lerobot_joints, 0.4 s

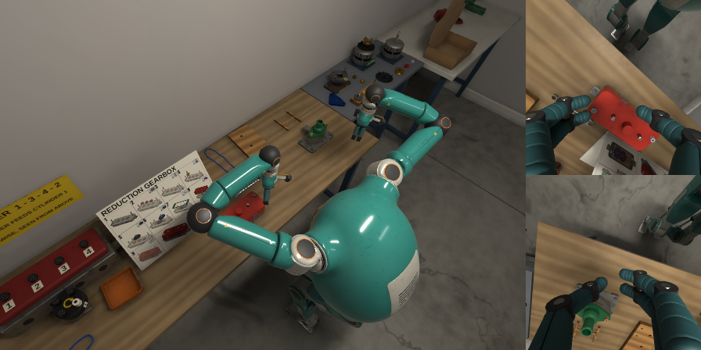R joints 143 124 -88 130 -63 107 107, 303 -393 205, 1 1 -100, -38 92 0, 16, tips 0 -17 146, 12 16 147, -12 16 146. L joints 127 65 -68 126 -64 93 -140, 359 104 174, -1 0 -100, -62 78 1, 59, tips 0 39 137, 12 -38 139, -12 -38 139. Torso joints 385. Base. Camera -86 577 1195, 42 -41 -81, -68 -73 2
{"right_j1.pos": 143.2, "right_j2.pos": 124.2, "right_j3.pos": -87.7, "right_j4.pos": 130.3, "right_j5.pos": -63.1, "right_j6.pos": 107.1, "right_j7.pos": 106.7, "right_grip.pos": 13, "right_thumb_x.pos": 0.0, "right_thumb_y.pos": -17.0, "right_thumb_z.pos": 145.5, "right_index_x.pos": 11.5, "right_index_y.pos": 16.2, "right_index_z.pos": 146.8, "right_middle_x.pos": -11.5, "right_middle_y.pos": 16.3, "right_middle_z.pos": 146.5, "left_j1.pos": 126.7, "left_j2.pos": 65.4, "left_j3.pos": -68.3, "left_j4.pos": 126.2, "left_j5.pos": -64.4, "left_j6.pos": 93.3, "left_j7.pos": -140.5, "left_grip.pos": 47, "left_thumb_x.pos": 0.0, "left_thumb_y.pos": 38.9, "left_thumb_z.pos": 137.3, "left_index_x.pos": 11.5, "left_index_y.pos": -37.8, "left_index_z.pos": 138.9, "left_middle_x.pos": -11.5, "left_middle_y.pos": -37.6, "left_middle_z.pos": 138.9, "t1.pos": 385.1, "forward.pos": 0.0, "left.pos": 0.0, "turn_left.pos": 0.0}

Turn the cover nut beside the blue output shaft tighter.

{"done": true}
